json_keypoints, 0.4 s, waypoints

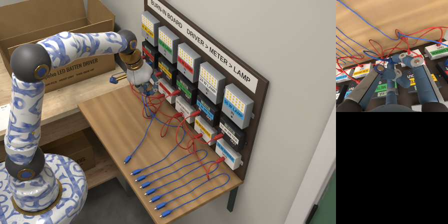R 529 87 168, 31 0 -95, 71 67 23, 18, tips 0 28 99, 11 3 143, -11 3 144. Base. Camera 25 -831 1053, 40 61 -68, 85 -53 2
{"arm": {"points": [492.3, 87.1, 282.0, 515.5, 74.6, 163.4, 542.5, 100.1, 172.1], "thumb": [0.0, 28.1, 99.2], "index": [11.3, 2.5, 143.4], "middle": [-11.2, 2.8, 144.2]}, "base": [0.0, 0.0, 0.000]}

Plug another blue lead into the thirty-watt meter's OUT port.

{"arm": {"points": [524.0, 120.6, 266.8, 574.0, 120.2, 157.1, 594.0, 122.3, 168.7], "index": [-3.5, 1.6, 135.8], "middle": [4.4, 1.7, 136.4]}}
